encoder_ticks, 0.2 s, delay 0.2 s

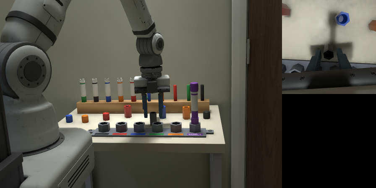R joints 29 33 118 0 29 -37, 466 -225 40, 0 0 -100, 14 -99 0, 37. Torso joints 536. Base. Camera -590 -374 353, 96 17 -23, 16 -99 -5
2378,2429,3386,2049,2379,1624,37,536,0,0,2048

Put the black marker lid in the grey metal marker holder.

2377,2430,3387,2049,2377,1625,17,536,0,0,2048
